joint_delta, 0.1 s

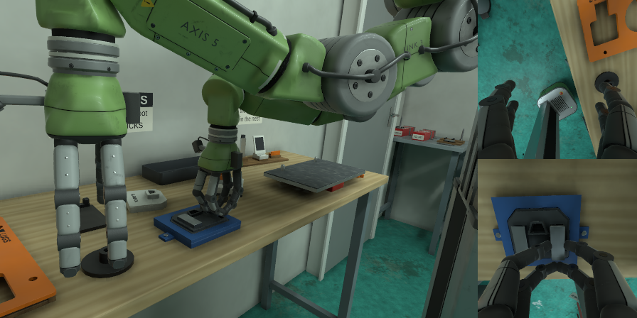R joints -49 -2 49 51 139 120 -67, 379 140 46, 1 0 -100, -26 -97 0, 15, tips 18 -14 146, 18 17 146, -18 4 141, -18 -6 142. L joints 50 -26 81 57 122 146 -144, 327 492 164, 0 0 -100, 82 -58 0, 126, tips 18 74 147, 18 -74 147, -18 -74 147, -18 74 147. Torso joints 826. Base. Camera 53 697 318, 44 -86 -24, -88 -47 7

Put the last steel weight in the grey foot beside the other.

R500497491506512483505486t500526486i500462478m500476484r500525484 L500499500500500500500500 B500500500
